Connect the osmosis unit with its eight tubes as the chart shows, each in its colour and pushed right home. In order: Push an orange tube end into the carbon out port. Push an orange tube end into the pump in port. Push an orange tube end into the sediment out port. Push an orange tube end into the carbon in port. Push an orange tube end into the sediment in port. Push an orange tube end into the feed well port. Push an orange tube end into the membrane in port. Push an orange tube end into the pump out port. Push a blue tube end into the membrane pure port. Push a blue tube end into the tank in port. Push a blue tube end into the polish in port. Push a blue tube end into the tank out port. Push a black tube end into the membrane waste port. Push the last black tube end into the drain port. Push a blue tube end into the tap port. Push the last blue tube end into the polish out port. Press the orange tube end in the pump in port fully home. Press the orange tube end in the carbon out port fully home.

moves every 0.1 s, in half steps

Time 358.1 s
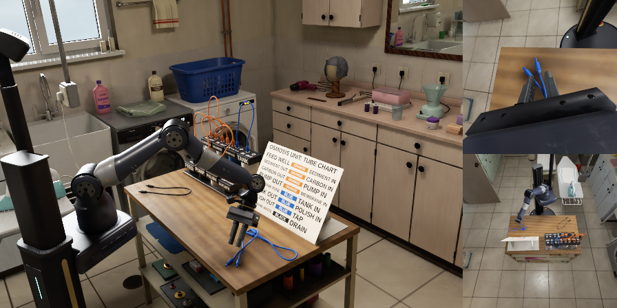C522 R492719571463578450419499558022e447622600

R501522486
hold
hold
hold
R492508496498500502506
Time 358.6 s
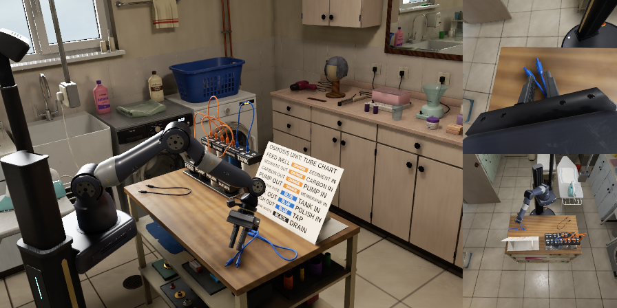C522 R492722569463577448419500558022e448624599

R485516487494500504500
R479524481492498506500
R475528477492498506500
R481528481494498504500
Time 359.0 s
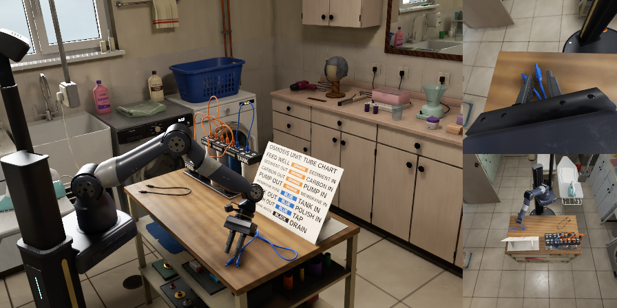C522 R488725567461574445418500557028e449626599

R487526487
R492520492
R496514494
R498508498
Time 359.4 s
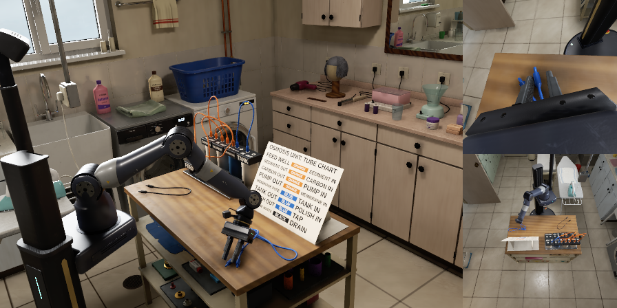C522 R486730564461572443418500557028e450629598

hold
R500502500500500500472
hold
hold
